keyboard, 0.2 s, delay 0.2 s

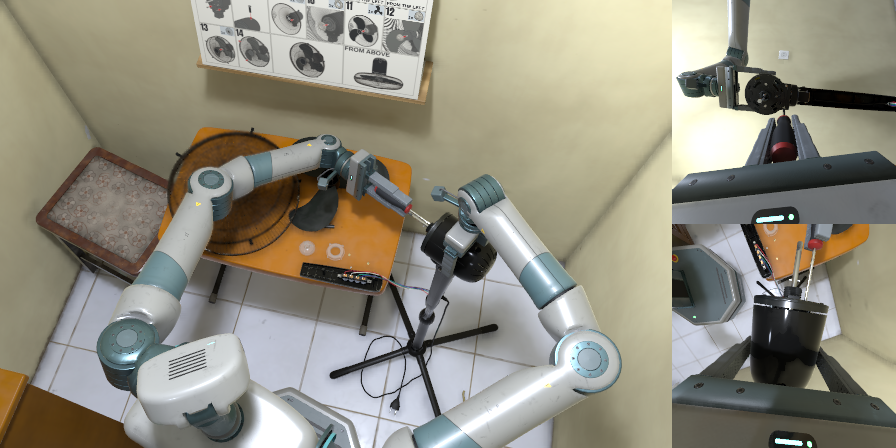R 250 1276 542, 3 100 -1, 68 -1 74, 108. L 128 1333 694, 74 -6 -67, -11 97 -20, 30. Base. Camera 2259, -3 90 44, 100 3 0

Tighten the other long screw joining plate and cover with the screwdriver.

R> x10 L> i18 q1 l16 x29
